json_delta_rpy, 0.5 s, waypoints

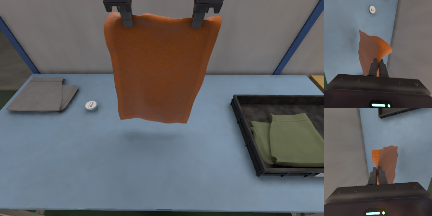R 549 -84 494, 44 0 -90, -90 -2 -44, 6. L 551 82 495, 43 1 -90, 90 0 43, 6. Base. Head 0 49. Camera 134 0 647, 66 0 -75, 0 -100 0

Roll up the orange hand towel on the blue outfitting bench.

{"right": {"position": {"x": 66.0, "y": 2.0, "z": -3.6}, "rotation": {"roll": 0.0, "pitch": -5.4, "yaw": -0.4}, "grip": 0.07}, "left": {"position": {"x": 65.4, "y": 2.7, "z": -4.3}, "rotation": {"roll": -0.1, "pitch": -5.7, "yaw": 0.0}, "grip": 0.07}, "base": {"forward": 0.1, "left": 0.1, "turn_left": 0.0}}
